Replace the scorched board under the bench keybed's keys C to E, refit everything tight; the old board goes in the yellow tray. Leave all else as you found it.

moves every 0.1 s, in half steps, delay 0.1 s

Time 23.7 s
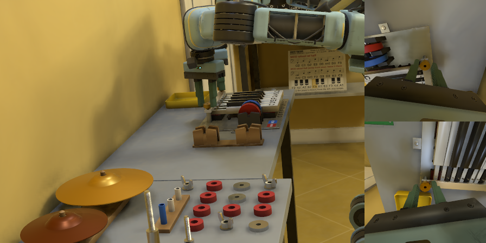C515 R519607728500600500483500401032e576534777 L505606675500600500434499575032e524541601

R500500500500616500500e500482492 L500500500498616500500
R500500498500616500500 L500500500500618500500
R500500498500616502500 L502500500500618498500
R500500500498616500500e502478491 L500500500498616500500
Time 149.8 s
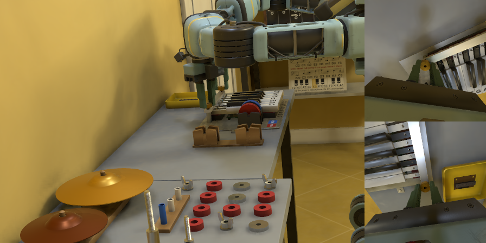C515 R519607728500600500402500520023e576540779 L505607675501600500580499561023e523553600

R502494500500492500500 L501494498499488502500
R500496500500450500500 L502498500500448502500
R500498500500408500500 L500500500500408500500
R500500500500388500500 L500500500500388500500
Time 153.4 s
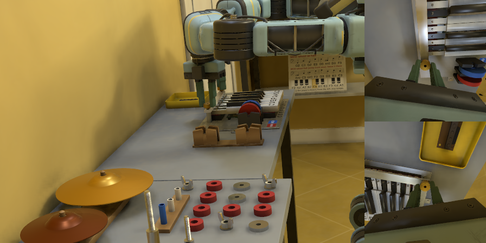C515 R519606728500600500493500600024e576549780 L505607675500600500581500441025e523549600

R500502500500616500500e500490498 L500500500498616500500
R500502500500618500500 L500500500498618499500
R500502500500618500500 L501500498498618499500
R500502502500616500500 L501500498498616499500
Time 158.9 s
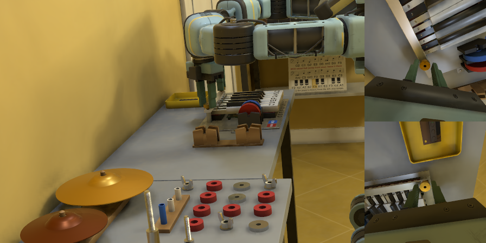C515 R519607728500600500498500600031e576550781 L506607675500600500577500437033e523552600

R500500500500432500500 L500500500500432500500
R500500498500476500500
L500500500500496500500
R500500500
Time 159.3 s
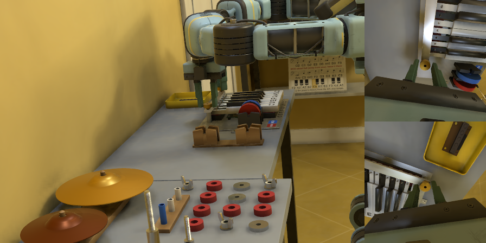C515 R519607728500600500468500595031e576550781 L506607675500600500593500463033e523552600

hold
R500500500500500500483 L500500500500502500482
hold
R500500500500510500500e500490498 L500500500500508500500
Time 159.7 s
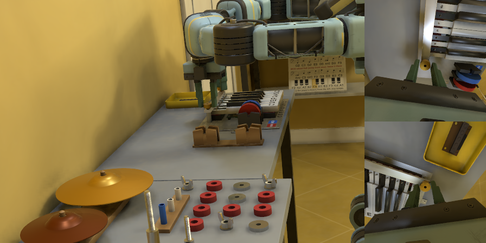C515 R519607728500600500468500595025e576550781 L505607675500600500593500462025e523552600

R500500500500550500500 L500500500500548500500
R500500500500592500500 L500500500500592500500
R500500500500612500500 L500500500498612500500
R500500500500616500500 L502500500498616500500e500496500
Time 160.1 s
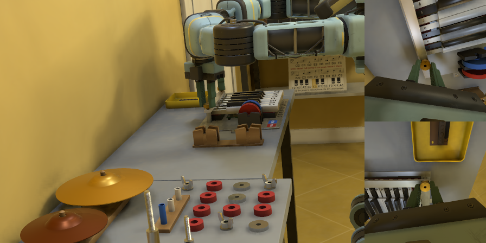C515 R519607728500600500514500599024e576549780 L505607675500600500566500425025e523552600

R500500500500616500500e502492501 L502500500498618499500
R500500500500616500500 L502500500498618499500
R500500500500618500500 L502500500498616499500
R500500500498618500500e502490501 L501500498498616499500
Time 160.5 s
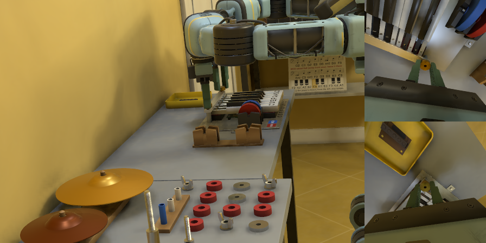C515 R519607728500600500585499553024e575548780 L505607675500600500485500401025e523552600

R500500502499616502500 L501500498498616500500
R502500501500616502500 L501500498498616500500
R502500501500616500500 L501500498498616500500
R502500501500616500500 L501500498496616501500e500496502
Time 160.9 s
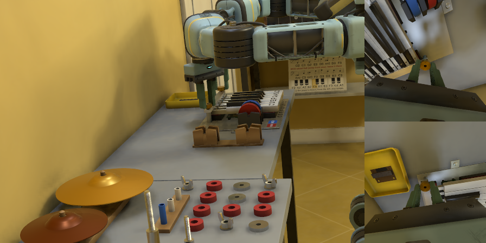C515 R519607728500600500595500469024e575547780 L505607675500600501415500447025e523553600

R502500501500618500500 L501500498496618501500
R502500501500618500500 L500500498498618500500
R502500501500616500500e502492501 L500500498498616500500
R502500500500616500500 L500500498498616500500
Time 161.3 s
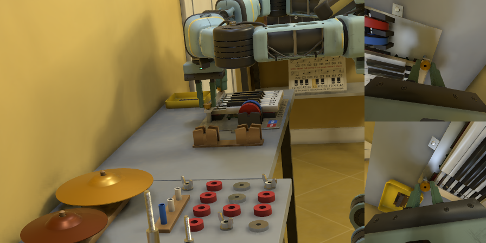C515 R519607728500600500537500407024e576546780 L506607675500600500405500532025e523553600

R504500499500616500500 L500500498498616500500
R504500499500616500500e500488498 L500502498498616500500e500496500
R504500499500616500500 L500502498498616500500
R504500499500616498500 L500502498498616500500
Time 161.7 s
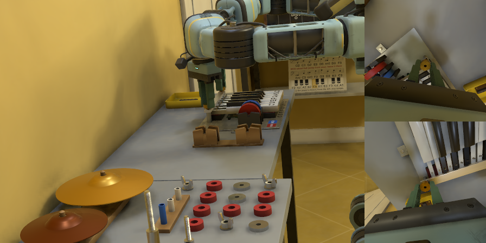C515 R519607728500600500453500412024e576544780 L506607675500600500463500593025e523553600

R504500499500616498500 L500502498498618500500
R503500497498616500500e499488496 L500502498498618500500
R503500497498616500500 L500502498498616500500
R501500498498608500500 L500502498498608500500
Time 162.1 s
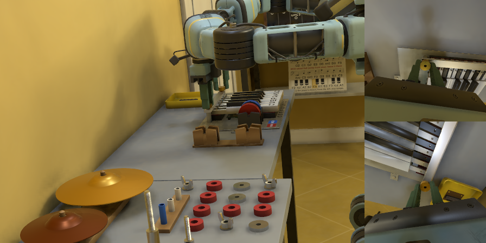C515 R519607728500600500401500490024e576542779 L506607675500600501557499582025e523554600

R501500498500568500500 L500502500498568500500
R501500498500524500500 L500502500498524500500
hold
R501500498498500500500
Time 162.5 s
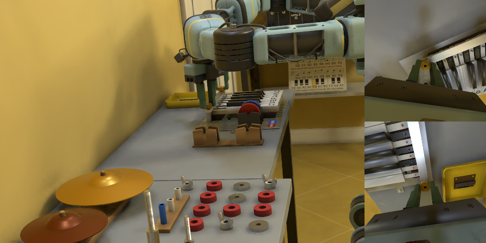C515 R519607728500600501402500520024e576541779 L506607675500600500579500561025e523555600

hold
R501500498500498500510 L500502500498500500510
R501500498500498500508 L500502500498500500508
R501500498500490500500 L500500500499490502500
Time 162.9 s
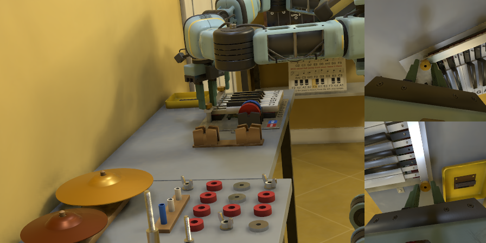C515 R519607728500600500402500520033e576541779 L506607675500600500579500561035e523555600

R500500500500450500500 L500498500500450502500e500490502
R500500500500408500500 L500498500500408500500
R500500500500388500500 L500500500502388500500
R500502500500384498500 L500502500502384500500
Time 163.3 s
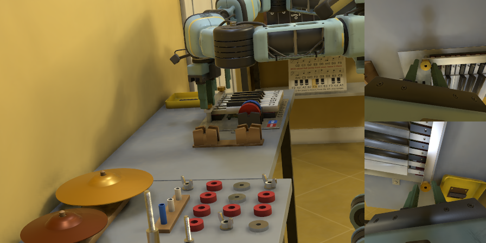C515 R519607728500600500403500474032e576542779 L506607674500600499543501590033e523553600

R500500500500384500500e500506502 L498500500500384500500e500502500
R500500500500384500500 L500500500500384500500
R500500502500384500500 L502500500500384502500e500494500
R500500502500384500500 L500498500500382502500
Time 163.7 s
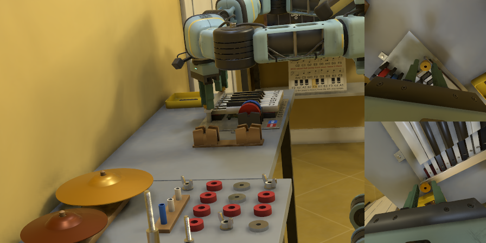C515 R519607728500600500457500410032e576544780 L506607675500600499459501591033e523554600

R500500500500384500500 L500500500502382500500
R500500500502384500500 L500500500502384500500
R500500500500384500500e498504499 L500500500500384502500
R500500500500382500500 L500500500500384502500e500492500
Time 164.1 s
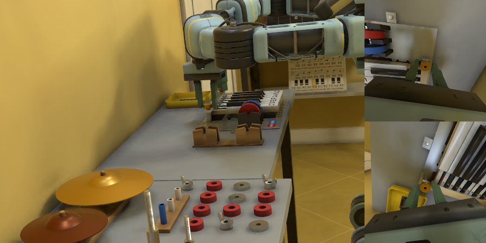C515 R519607728500600500551500414032e576546780 L505607674500600499401500516033e523554600

R500500500500384500500 L500500500502384500500
R500500500500384500500 L500500500502384500500
R498500500500384500500e500500500 L500500500500384500500
R500500500500384500500 L500500502500384500500
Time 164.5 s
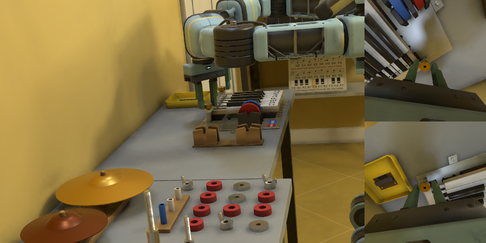C515 R519607728500600500599500484032e576547780 L505607674500600500424500435033e523553600

R500500500500384500500 L500500502500384502500
R500502500502384500500 L500502500500384502500
R500500500502384500500 L500500500502384500500
R500500500500382500500 L500500498502384500500e500496498
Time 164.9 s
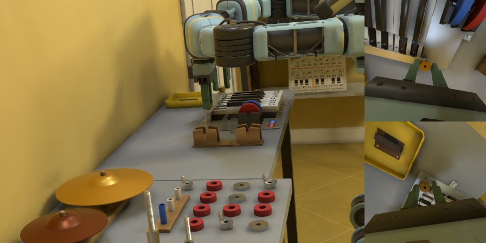C515 R519607728500600500582500557032e576548780 L506607675500600500490499401033e523553600

R500500500500382498500e500498500 L500500500500382500500
R500500500502384500500 L500500500500382500500
R500498498500384500500 L500498500500384502500
R500500500500392500500 L500500500500392500500
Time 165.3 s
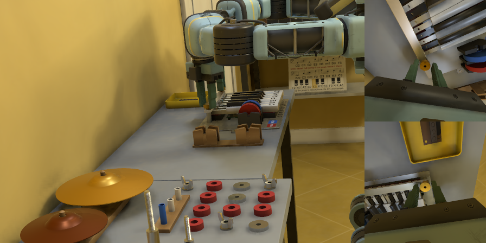C515 R519607728500600500509500600032e575549780 L505607675500600500570500429033e523552600

R500500502500432500500 L500500500500432500500
hold
R500500498500496500500 L500500500
R500500498 L500500500500500500500
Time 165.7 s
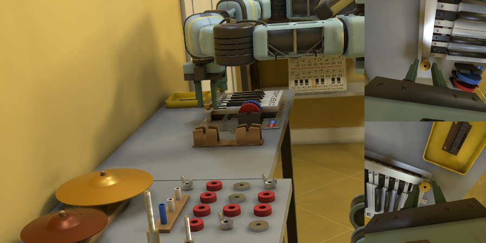C515 R519607728500600500469500595032e576550781 L505607675500600499593500462033e523552600

hold
R500500500500502500482 L500500500500500500482
hold
R500500500500508500500 L500500500500510500500
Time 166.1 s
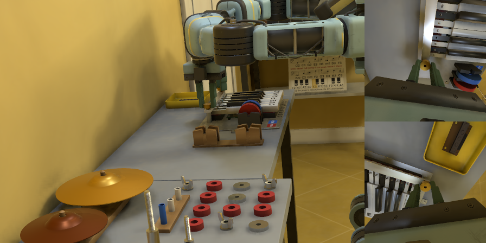C515 R519607728500600500469500595023e576550780 L505607675500600499593500463024e523552600

R500500500500548500500 L500500500500550500500
R500500500500592500500e500492498 L500500500500592500500e500496500
R500500500500612500500 L500500500500612498500
R500500500500616500500 L502500500500616498500
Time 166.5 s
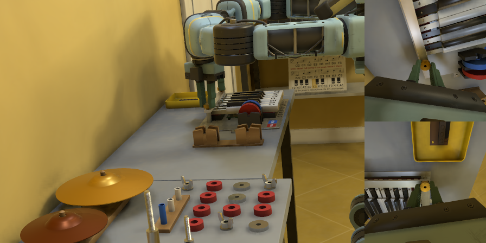C515 R519607728500600500514500599023e575549780 L505607675499600500566500425023e523552600

R500500500500616500500 L502500500498616499500
R500500500500618500500e502492501 L502500500498616499500
R500500500500618500500 L502500500498616499500
R500500500500616502500 L501500498498616500500
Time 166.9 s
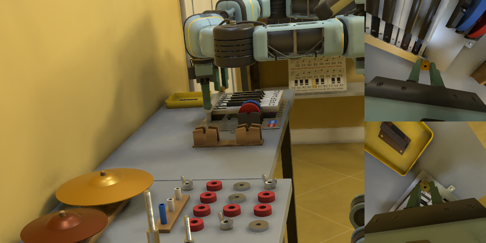C515 R519607728501600500585499553023e575548780 L505607675500600500485500401023e523553600

R500500502500616502500e502492501 L501500498498618500500e500498500
R502500501500616502500 L501500498498618500500
R502500501500616502500 L501500498496616501500
R502500501500616502500 L501500498496616501500
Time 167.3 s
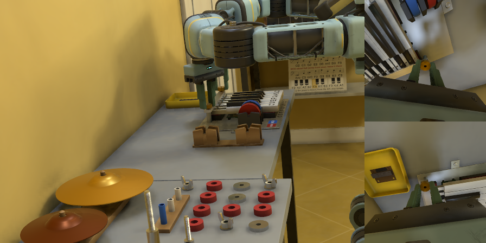C515 R519607728501600500595499469023e575547780 L505607675500600501415500448023e523553600

R502500501500618502500e502492501 L501500498498616500500
R502500501500618500500 L500500498498616500500
R502500501500616500500 L499500496498616500500e500494500
R502500500500616500500e500490498 L499500496498616500500
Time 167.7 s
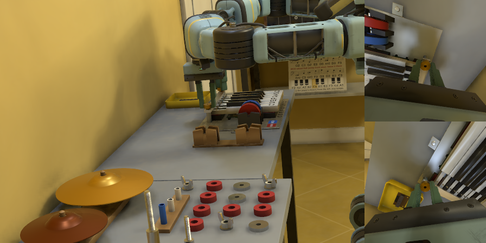C515 R519607728500600500527500404023e575546780 L506607675500600500409500542023e523553600

R504500499500616500500 L499500496498616500500
R504500499500616500500 L500500498499616502500
R504500499500616500500 L500500498499616502500
R504500499500616500500e502488500 L500500498499616502500
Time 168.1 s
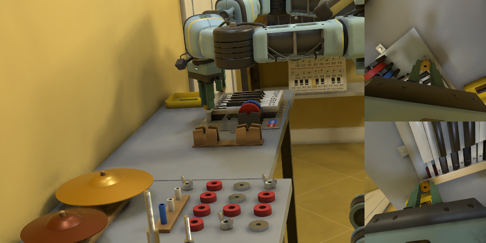C515 R519607728500600500443500417023e575544780 L506607675500600500473500596023e523554600

R504500499500616500500 L500500498498616500500
R503500497500616500500 L498500499498616500500
R501500498500616500500 L498500499498616500500
R501500498500608500500e501486498 L498500499499610502500
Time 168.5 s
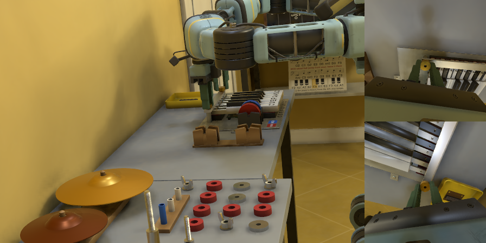C515 R519607728501600500402501479023e576543779 L506607675500600500547499588023e523554600

R501500498500568502500 L500500500499568502500
L500500500499524502500
R501500498498504500500
hold
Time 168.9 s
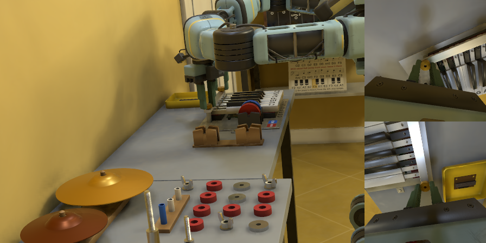C515 R519607728501600500402500520023e576541779 L506607675500600500579500562023e523555600

hold
R501500498500498500510 L500500500498500500510
R501500498500490500509 L500500500498492500509
R501500498500450500500 L500500500500452502500e500492500
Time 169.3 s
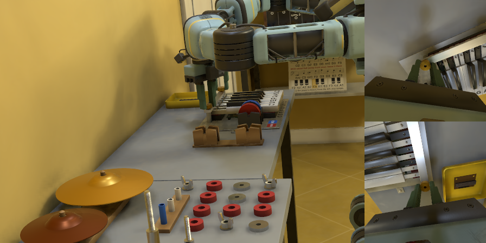C515 R519607728500600500402500520023e576541779 L506607675500600500578500562033e523555600

R501500498500406500500 L500500500500408502500
R501500498500386500500 L500500498500390500500
R501500498500382500500 L500500500500386500500
R500500500500384500500 L500500500500384500500
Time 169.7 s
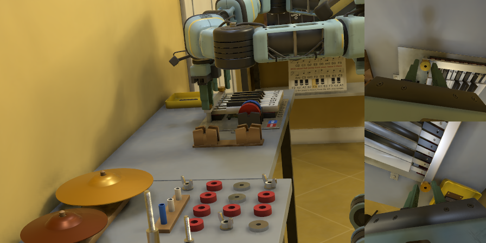C515 R519607728500600500416500445032e576543779 L505608675500600499513501599032e523554600

R500500500500386500500e499504502 L500500500500384502500
R500502502500386500500 L500500500502386501500
R500500500500386500500 L500500500502386501500e500492500
R500500500502386500500 L500500500502386500500
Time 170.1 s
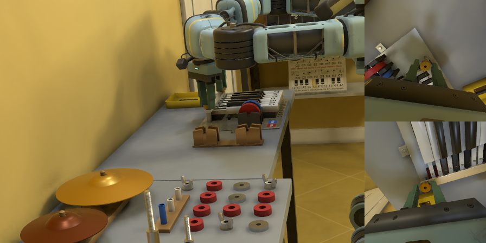C515 R519607728500600500486500401032e576545780 L506608674499600500433500574032e523553600

R500500500502384500500 L500498500502386500500
R500502500500384498500 L500502500500384500500
R500500500500386500500e503502503 L500502500500384500500
R500500502500386500500 L500500500500386500500
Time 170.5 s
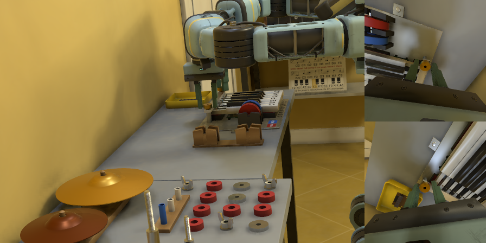C515 R519607728501600500558500419032e575547780 L505608675500600499400500508032e523553600

R500500500500384500500 L500500500500386502500
R500500500500386500500 L500500500500386502500
R500500500500386500500e500502500 L500500500502384501500e500494498
R500500500500386500500 L500500500502384500500
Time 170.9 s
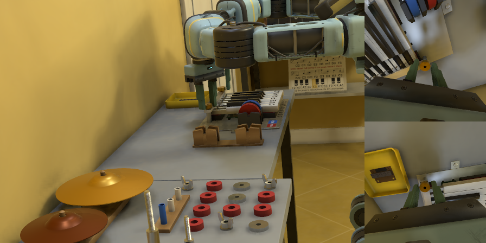C515 R519607728500600500600500490032e576548780 L505608675500600499428499430032e523553600

R500498500502384500500 L500500500502384500500
R500500500502384500500 L500498500500386500500
R500502498500384498500e500502500 L500500500500386500500
R500500500500386498500 L500500500500386500500
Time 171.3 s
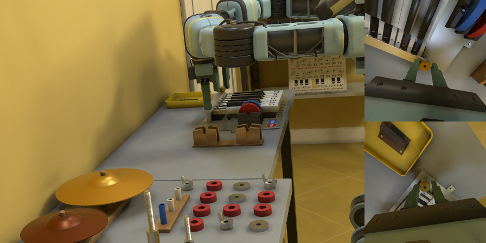C515 R519608728500600500572500570032e576549780 L505607675500600500506500400032e523553600

R500498500500394500500 L500500500500392502500
R500500500500434500500 L500500500500432502500
R500500500500476500500 L500500500500476500500
L500500500e500490502
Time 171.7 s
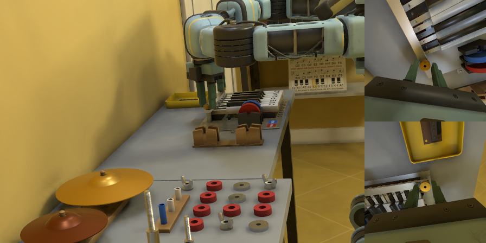C515 R519607728500600500518500598032e575549780 L505607675499600499563500423032e523553600

Le500490502
hold
R500502500500500500482 L500502500500500500482
L500500500
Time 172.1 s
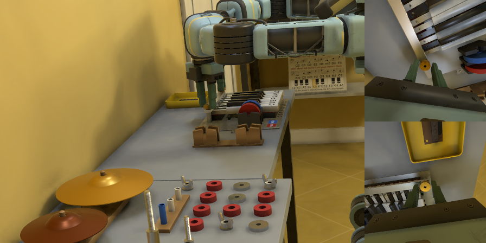C515 R519607728500600500518500598032e575549780 L505607675500600499564500423032e523552600

R500500500500508500500 L500500500500510500500
R500500500500550500500 L500500500500550500500
R500500500500594500500 L500500500500594498500
R500500500500614500500e502492501 L500500500500614498500
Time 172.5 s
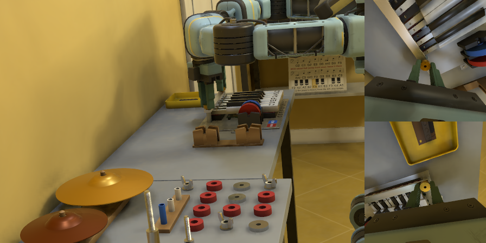C515 R519607728500600500542500591025e575549780 L505608675500600500542500409023e523552600

R500500500500618500500 L501500498498618500500
R500500502500618500500 L501500498498618500500
R500500502500618500500e502492501 L501500498498618500500
R500500502500618500500 L501500498498618499500
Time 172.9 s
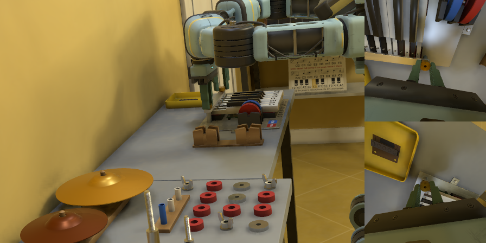C515 R519607728501600500597500526025e575548780 L505608675500600500457500410023e523553600

R500500502500618500500 L501500498498618499500
R502500501500618502500 L500500498498618500500
R502500501500618502500e502490501 L500500498498618500500
R502500501500618500500 L500500498496618501500
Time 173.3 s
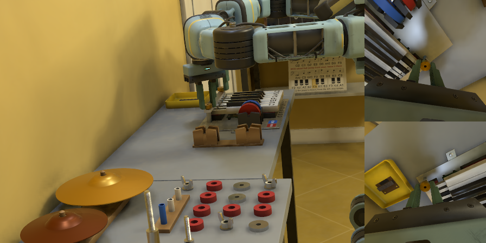C515 R519607728500600500581500442025e575547780 L505608675500600501403500476023e523554600

R502500501500618500500 L500500498496618501500e500494502
R504500501500618500500 L500500498498618500500
R504500501500618500500 L500500498498618500500
R504500499500618500500e500488498 L500500498498618500500
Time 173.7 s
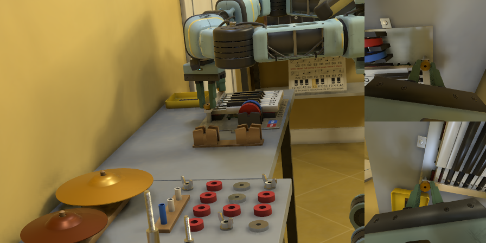C515 R519607728500600500507500400025e576546780 L506608675500600500420500560023e523553600

R504500499500618498500 L500500498498618500500
R504500499500618498500 L500500498498618500500
R504500499498616500500 L500500498498614500500
R503500497498604500500e500490502 L500500498498604500500e500496500
